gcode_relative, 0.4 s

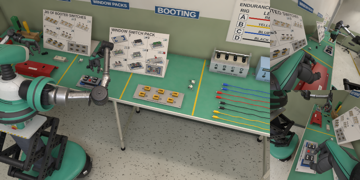R 436 -335 138, -29 -5 -96, 24 96 -12, 17, tips 15 25 124, 15 70 125, 7 43 74, -10 40 66, -22 39 59. L 483 155 144, -58 -58 -57, -70 71 -1, 17, tips 15 -24 124, 15 -69 125, 6 -43 74, -10 -40 66, -21 -39 60. Base. Camera -636 -1041 1338, 61 25 -75, 32 -95 -6

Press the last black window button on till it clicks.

T1 G91 G1 X12.6 Y2.5 Z6.3 A4.9 B10.8 C-10.2 S16.9
T2 G91 G1 X0.0 Y0.0 Z0.0 A0.0 B0.0 C0.0 S17.0
